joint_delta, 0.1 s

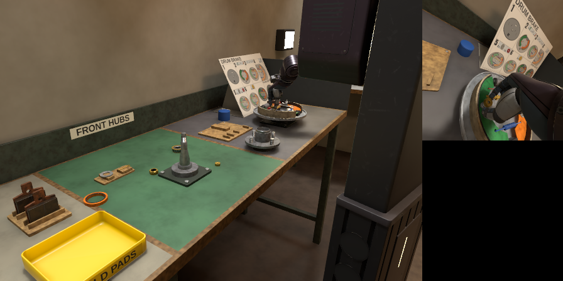R joints 53 66 -79 106 31 -59 78, 488 -315 94, -1 0 -100, 94 -34 0, 13, tips 13 22 104, 13 57 105, 5 37 55, -9 36 48, -18 35 43. Torso joints 789. Base. Camera -311 668 412, 73 -58 -36, -63 -78 0

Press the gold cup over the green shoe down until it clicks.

R503502502504504496498499t500500500i500500500m500498505r500498505l500499503 B500500500
